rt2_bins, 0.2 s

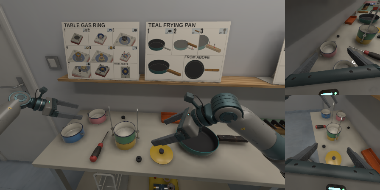R 530 -40 183, 29 65 -70, 91 -41 0, 128. L 700 453 131, 51 -64 -57, -77 -63 2, 128. Base. Head 5 28. Camera 146 9 563, 88 8 -47, 9 -100 0

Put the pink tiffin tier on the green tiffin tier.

0 128 128 128 128 128 128 0 150 122 109 137 133 127 0 128 128 128 128 128
